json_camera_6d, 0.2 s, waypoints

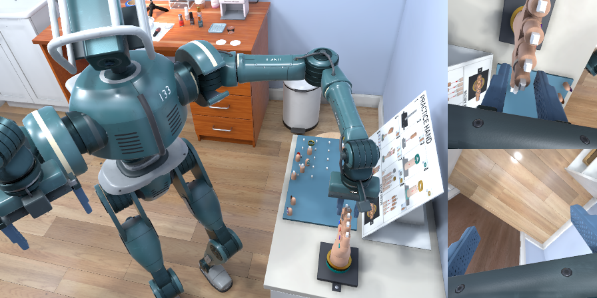R -309 137 686, 10 71 70, 80 -47 36, 110. L 319 159 962, 10 71 70, -96 -12 25, 30. Base. Camera 1036, -10 -71 -70
{"right": {"position": [-0.309, 0.137, 0.686], "rotation": [-0.587, -0.527, 0.615, 0.803, -0.474, 0.360], "gripper": 0.110}, "left": {"position": [0.319, 0.159, 0.962], "rotation": [-0.259, 0.695, -0.671, -0.961, -0.117, 0.251], "gripper": 0.030}, "base": [0.000, 0.000, 0.000]}

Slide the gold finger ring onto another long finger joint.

{"right": {"position": [-0.309, 0.137, 0.686], "rotation": [-0.587, -0.527, 0.615, 0.803, -0.474, 0.360], "gripper": 0.110}, "left": {"position": [0.317, 0.132, 0.949], "rotation": [-0.268, 0.695, -0.667, -0.959, -0.124, 0.257], "gripper": 0.030}, "base": [0.000, -0.001, 0.000]}
